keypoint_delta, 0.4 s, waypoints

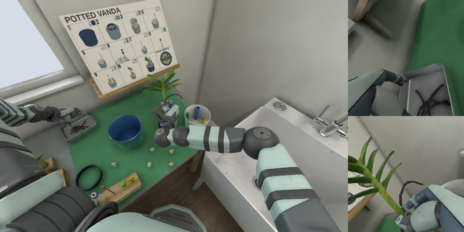R -41 457 448, -50 17 85, 87 5 50, 0, tips 13 31 104, 14 46 106, 5 37 55, -9 36 48. L -505 583 430, 1 100 0, -12 0 -99, 81, tips 13 11 103, 20 -85 105, 5 -90 105, -8 -34 55. Base. Head 15 51. Camera 1446, 0 78 62, 100 0 0

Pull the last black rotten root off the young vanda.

R500498500496503498504504502t502507498i502493497m500500500r500499501 L500500500t500499501i500497499m500500499r500500499 B500500500
